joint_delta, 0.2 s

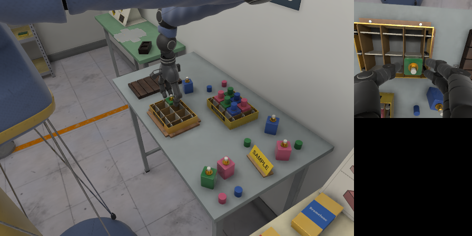R joints 83 24 -114 105 -63 -13 96, 643 -38 71, 0 3 -100, 29 96 3, 56, tips 0 -40 177, 15 38 178, -15 39 178. Torso joints 883. Base. Camera 39 -762 748, 50 58 -65, 71 -70 -8

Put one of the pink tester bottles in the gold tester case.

R515506511517482511515518t500491500i500509499m500509500 B500500500
